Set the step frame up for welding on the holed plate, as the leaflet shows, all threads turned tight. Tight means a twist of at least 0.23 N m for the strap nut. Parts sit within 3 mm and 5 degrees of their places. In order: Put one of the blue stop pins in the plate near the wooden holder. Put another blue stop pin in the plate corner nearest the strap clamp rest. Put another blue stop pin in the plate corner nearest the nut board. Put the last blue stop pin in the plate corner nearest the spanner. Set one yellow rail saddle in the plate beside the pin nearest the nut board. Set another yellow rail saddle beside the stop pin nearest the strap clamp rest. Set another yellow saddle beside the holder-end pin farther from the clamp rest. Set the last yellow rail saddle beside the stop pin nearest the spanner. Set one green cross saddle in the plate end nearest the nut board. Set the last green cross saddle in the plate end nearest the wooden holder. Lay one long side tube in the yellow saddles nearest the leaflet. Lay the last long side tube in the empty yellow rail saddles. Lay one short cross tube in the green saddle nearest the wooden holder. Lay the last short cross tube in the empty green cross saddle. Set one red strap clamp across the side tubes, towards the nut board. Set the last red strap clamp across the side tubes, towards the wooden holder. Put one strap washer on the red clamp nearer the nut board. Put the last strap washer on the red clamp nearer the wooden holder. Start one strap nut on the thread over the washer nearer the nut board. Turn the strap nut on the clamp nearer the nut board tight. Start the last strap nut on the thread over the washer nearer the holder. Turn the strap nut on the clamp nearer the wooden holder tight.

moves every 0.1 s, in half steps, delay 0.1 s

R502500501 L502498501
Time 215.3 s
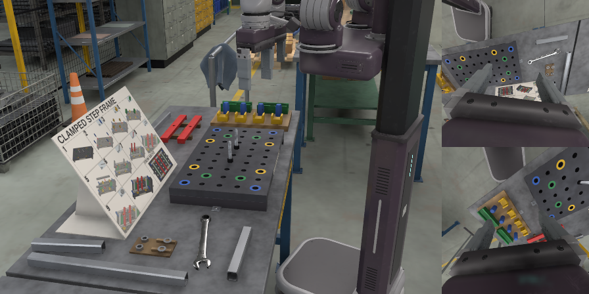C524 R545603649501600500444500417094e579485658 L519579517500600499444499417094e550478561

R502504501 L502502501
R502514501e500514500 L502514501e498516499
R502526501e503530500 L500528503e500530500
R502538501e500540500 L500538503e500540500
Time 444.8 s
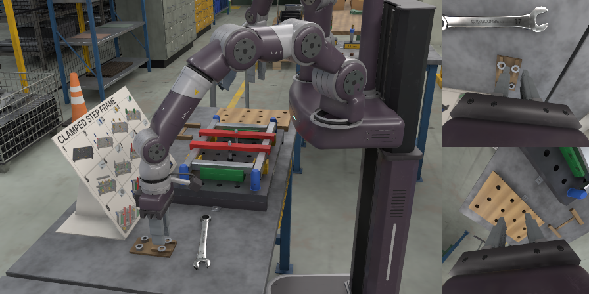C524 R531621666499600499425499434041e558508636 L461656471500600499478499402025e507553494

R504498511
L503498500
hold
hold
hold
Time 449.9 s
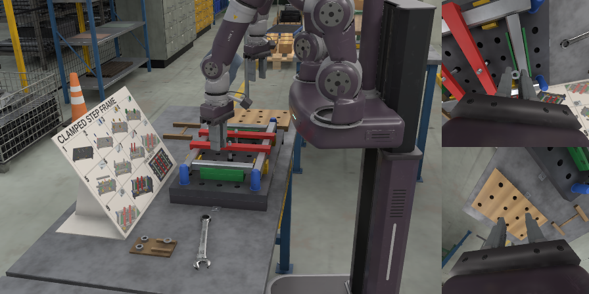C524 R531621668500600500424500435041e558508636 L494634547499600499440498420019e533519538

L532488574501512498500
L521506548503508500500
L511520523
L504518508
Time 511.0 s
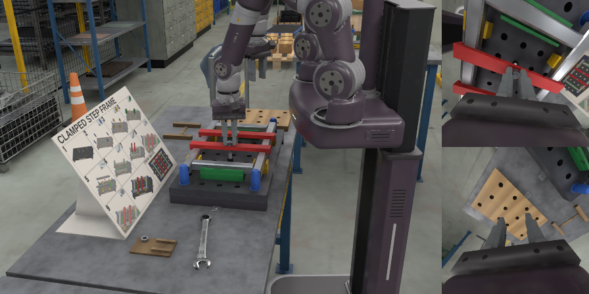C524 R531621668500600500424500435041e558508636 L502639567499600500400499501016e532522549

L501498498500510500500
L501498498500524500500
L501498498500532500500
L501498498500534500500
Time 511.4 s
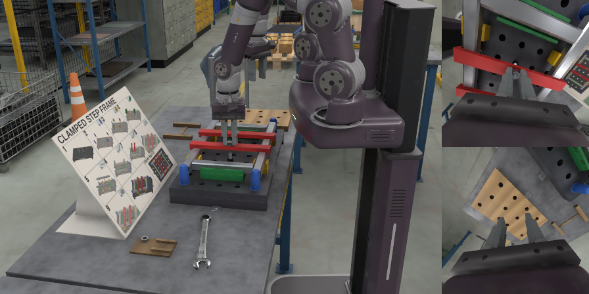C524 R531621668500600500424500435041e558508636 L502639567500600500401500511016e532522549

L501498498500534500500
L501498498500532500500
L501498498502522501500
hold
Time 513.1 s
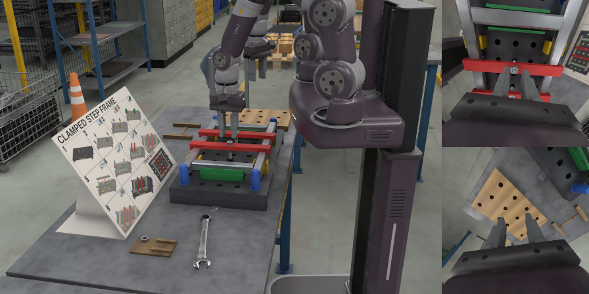C524 R531621668500600500424500435041e558508636 L501631566499600501405499531026e536518545

L446498438500466500500
L442500434499464502500
L441500431497462500500
L443500433498462499500
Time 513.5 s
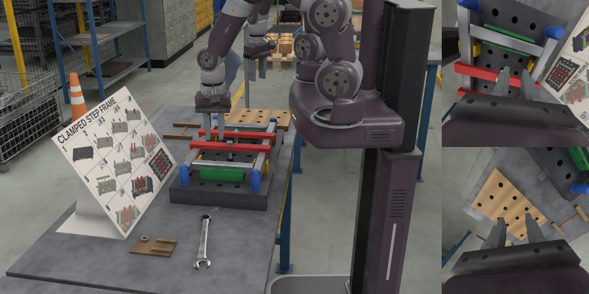C524 R531621668500600500424500435041e558508636 L490629553499600501400499508026e531518538

L443500433499462502500
L443502433499462502500
L443502433499462502500
L443500433499462502500
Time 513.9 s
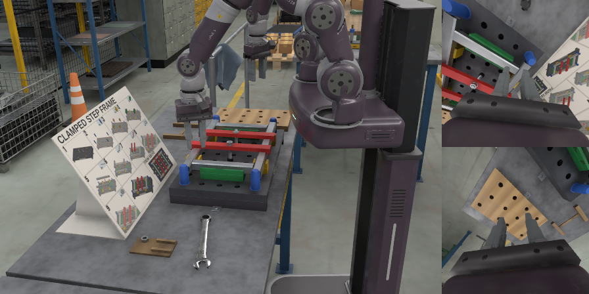C524 R531621668500600500424500435041e558508636 L477630539500600501402500479026e524522532

L443500433499462502500
L443502433499462502500
L447506433497462500500
L450510433497462500500
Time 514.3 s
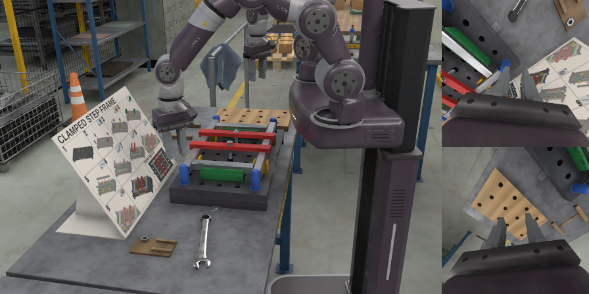C524 R531621668500600500424500435041e558508636 L465630525500600501412500453026e517527524

L457518433499464502500
L462524434499462502500
L470532436499462502500
L476538435499462502500
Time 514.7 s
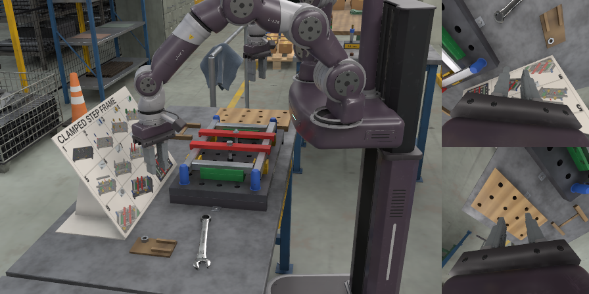C524 R531621668500600500424500435041e558508636 L455633511500600501429500430026e510534517

L483546435499462502500
L488554436499462502500
L491558438499464502500
L494558441499464502500
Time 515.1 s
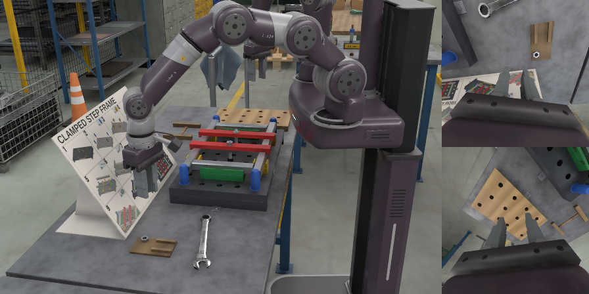C524 R531621668500600500424500435041e559508636 L450643497499600500451500413026e504544509

L497550448499468502500
L498540459499474502500
L500530470498482499500
L500520480498488499500
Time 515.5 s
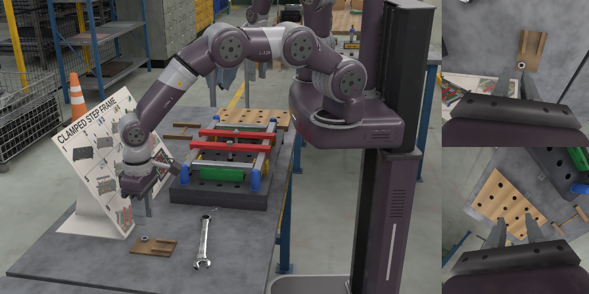C524 R531621668500600500424500435041e559508636 L449654485499600500473500404026e502554502

L500510490499494502500
L501504496
L501500498499498502500
hold
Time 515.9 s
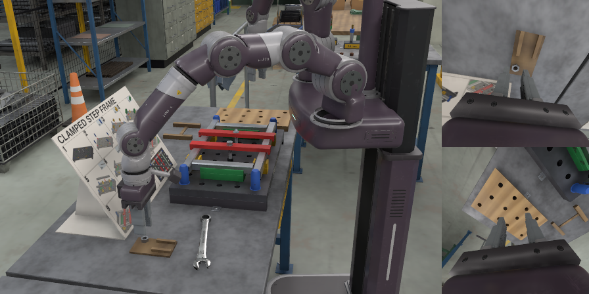C524 R531621668500600500424500435041e559508636 L449657482499600500478500402026e501558500

L502498501500500500500
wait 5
L501498498
hold
L503506500
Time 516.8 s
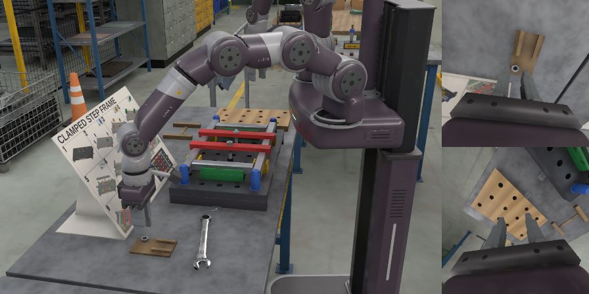C524 R531621668500600500424500435041e559508636 L449657482499600500479499402026e501558500

L504514501
L503522500
L503526500
L502522501
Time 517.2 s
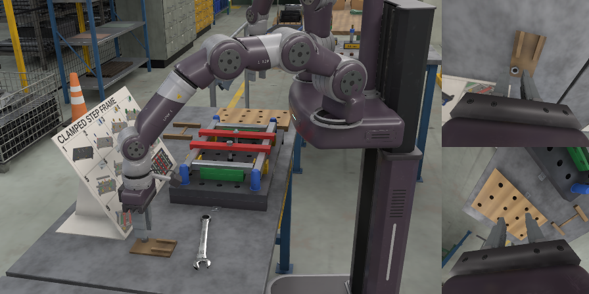C524 R531621668500600500424500435041e559508636 L449660482499600500479500402026e500560500

L502516501
hold
L503500500
L503498500500500500487
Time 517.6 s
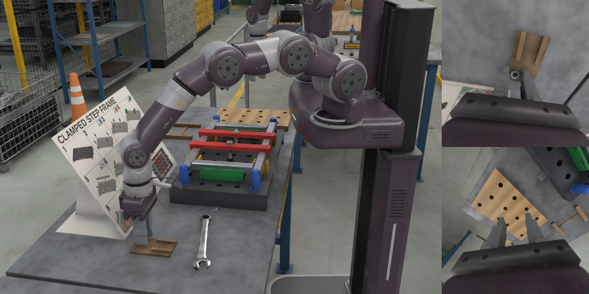C524 R531621668500600500424500435041e559508636 L449664482499600500479499402026e500563500

hold
hold
hold
L502498501500500500492
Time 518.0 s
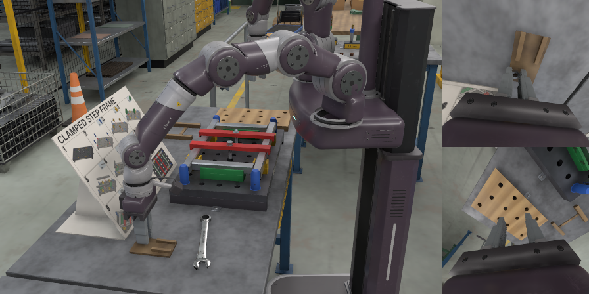C524 R531621668500600500424500435041e559508636 L449664482499600500479500402016e500563500

L502492501500500500492
L502484501500500500492
L502472501
L500460500
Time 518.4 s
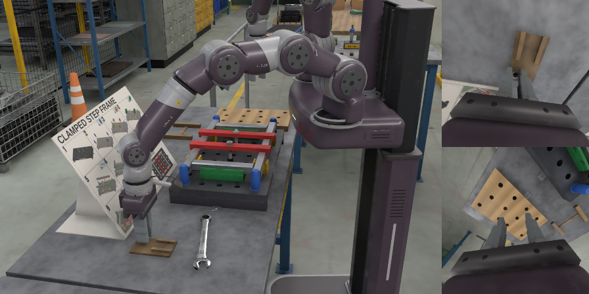C524 R531621668500600500424500435041e559508636 L449663482500600500479500402016e500562500

L501456498
L503458500
L502468501
L502480501
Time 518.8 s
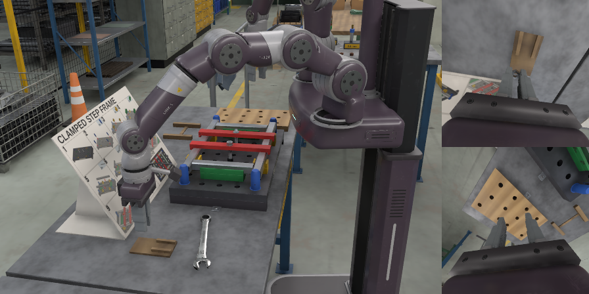C524 R531621668500600500424500435041e559508636 L449654482499600500479499402016e501556501

hold
L503496500
hold
hold
hold
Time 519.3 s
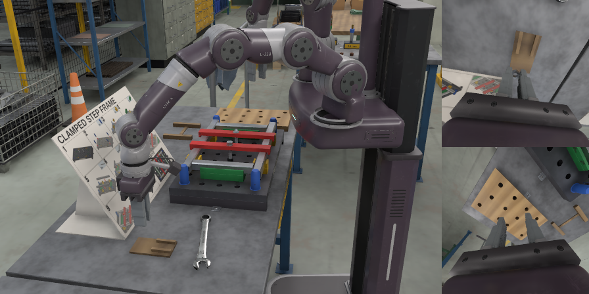C524 R531621668500600500424500435041e559508636 L449652482500600500479500402016e502554501

hold
L502498501
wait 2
L507494508500498500500
L514492518500496500500
L525488533500490500500
L535484546500486500500
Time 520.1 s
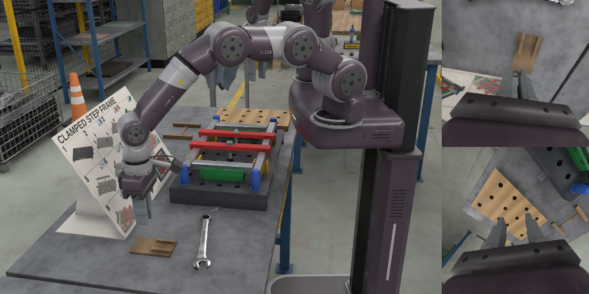C524 R531621668500600500424500435041e559508636 L450651483500600500480500402016e503552502

L546478562500482500500
L557474577500478500500
L564470585501476498500
L567470587503474500500
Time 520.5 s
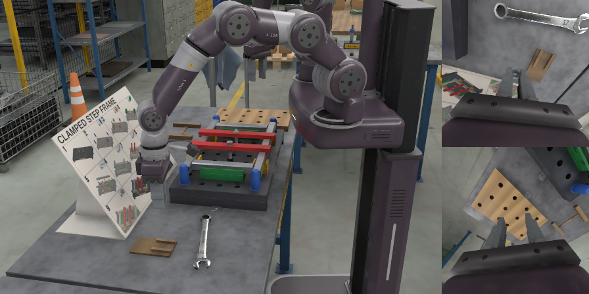C524 R531621668500600500424500435041e559508636 L459647497499600499494499400016e508541509

L567470587503474500500
L568470590501474498500
L566472589502474497500
L568472590502474497500
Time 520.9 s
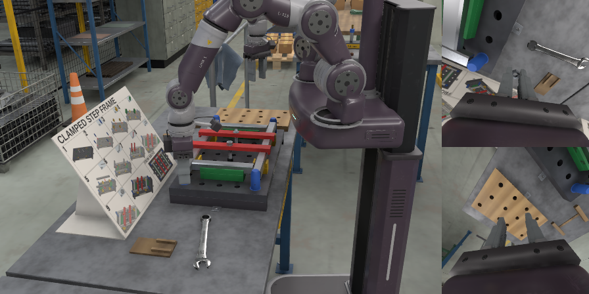C524 R531621668500600500424500435041e558508636 L474641517498600499513499401016e517529520

L567470587501474498500
L567470587503474500500
L566472589503474500500
L565472590501474498500
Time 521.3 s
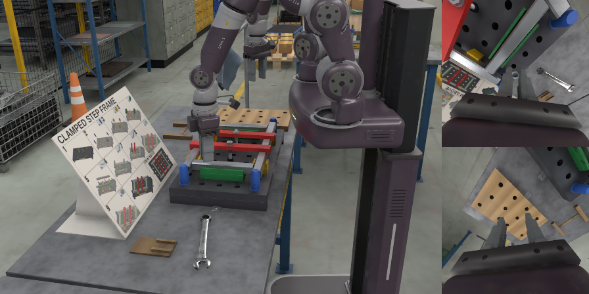C524 R531621668500600500424500435041e558508636 L486636534498600499531500405016e528521531

L560474594502474497500
L554478598504474498500
L544484602503472500500
L535488608501472498500
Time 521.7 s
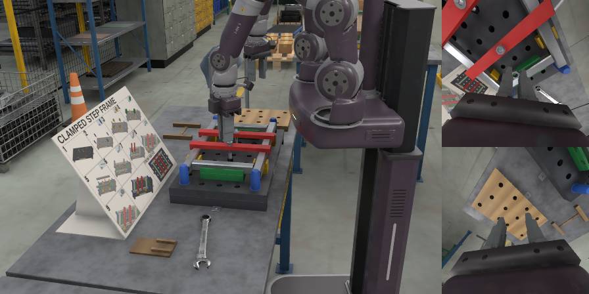C524 R531621668500600500424500435041e558508636 L501630557498600500551500414016e538516540

L523494609501474498500
L516498606503476500500
L512502594503478500500
L510506574503482500500
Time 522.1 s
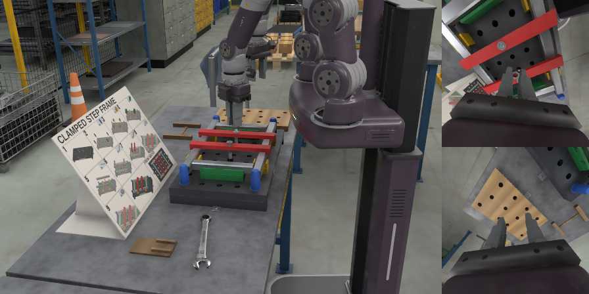C524 R531621668500600500424500435041e558508636 L507629580499600499567500426016e540518552

L505516546503490500500
L503524522503496500500
L500520507
L499510502
